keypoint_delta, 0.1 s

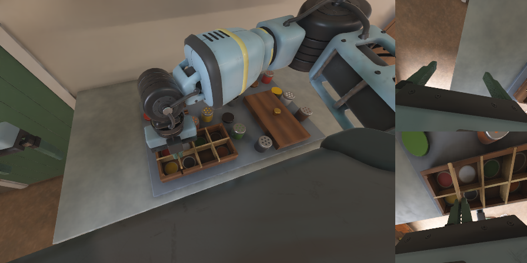R -58 382 161, 3 99 -11, 95 0 32, 4. L -422 344 123, 0 100 -1, 95 0 32, 110. Base. Head -19 58. Camera 463, 0 85 53, 100 0 0

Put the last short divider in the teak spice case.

R500504500504500503496500500 L500500500 B500500500
